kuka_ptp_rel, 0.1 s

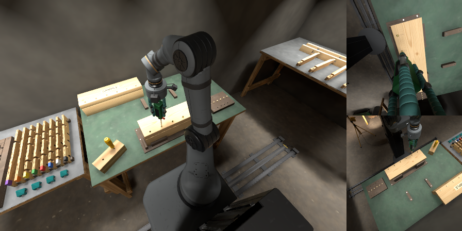R joints 35 -46 11 117 -16 61 -124, 473 -34 280, -1 0 -100, 88 47 -1, 49. Torso joints 858. Base. Camera 4 132 866, 55 -30 -78, -48 -88 0

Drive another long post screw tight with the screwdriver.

PTP_REL {A1 0.01, A2 -0.02, A3 0.07, A4 0.12, A5 0.08, A6 -0.23, A7 0.07}
GRIP(39.9)
